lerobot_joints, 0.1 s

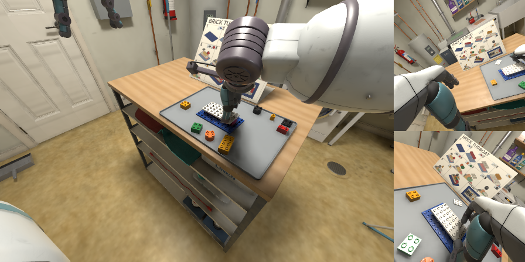R joints 137 19 -92 116 61 -88 91, 663 138 60, 2 -1 -100, 99 12 2, 28, tips 24 24 135, 24 92 136, 9 54 91. L joints 46 89 35 118 93 -96 28, 537 496 300, 0 0 -100, -100 0 0, 119, tips 21 14 152, 30 -130 154, 6 -130 154. Torso joints 269. Camera 254 39 363, 64 35 -69, 48 -88 0
{"right_j1.pos": 136.8, "right_j2.pos": 19.4, "right_j3.pos": -91.9, "right_j4.pos": 115.8, "right_j5.pos": 61.3, "right_j6.pos": -87.8, "right_j7.pos": 90.7, "right_grip.pos": 24, "right_thumb_x.pos": 23.8, "right_thumb_y.pos": 24.4, "right_thumb_z.pos": 134.7, "right_index_x.pos": 24.3, "right_index_y.pos": 92.3, "right_index_z.pos": 136.2, "right_middle_x.pos": 8.7, "right_middle_y.pos": 54.3, "right_middle_z.pos": 90.8, "left_j1.pos": 45.7, "left_j2.pos": 89.4, "left_j3.pos": 35.0, "left_j4.pos": 117.8, "left_j5.pos": 92.9, "left_j6.pos": -96.3, "left_j7.pos": 27.8, "left_grip.pos": 100, "left_thumb_x.pos": 21.4, "left_thumb_y.pos": 13.5, "left_thumb_z.pos": 151.9, "left_index_x.pos": 29.9, "left_index_y.pos": -129.6, "left_index_z.pos": 153.6, "left_middle_x.pos": 5.7, "left_middle_y.pos": -130.1, "left_middle_z.pos": 154.5, "t1.pos": 269.5}

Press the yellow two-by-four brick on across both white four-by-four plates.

{"right_j1.pos": 136.0, "right_j2.pos": 24.3, "right_j3.pos": -90.9, "right_j4.pos": 119.4, "right_j5.pos": 62.7, "right_j6.pos": -78.2, "right_j7.pos": 76.5, "right_grip.pos": 13, "right_thumb_x.pos": 23.8, "right_thumb_y.pos": 34.4, "right_thumb_z.pos": 132.7, "right_index_x.pos": 25.3, "right_index_y.pos": 82.2, "right_index_z.pos": 135.2, "right_middle_x.pos": 8.7, "right_middle_y.pos": 54.8, "right_middle_z.pos": 92.6, "left_j1.pos": 45.6, "left_j2.pos": 89.5, "left_j3.pos": 34.9, "left_j4.pos": 117.8, "left_j5.pos": 92.9, "left_j6.pos": -96.3, "left_j7.pos": 27.8, "left_grip.pos": 100, "left_thumb_x.pos": 21.4, "left_thumb_y.pos": 13.5, "left_thumb_z.pos": 151.9, "left_index_x.pos": 29.9, "left_index_y.pos": -129.6, "left_index_z.pos": 153.6, "left_middle_x.pos": 5.7, "left_middle_y.pos": -130.1, "left_middle_z.pos": 154.5, "t1.pos": 269.8}
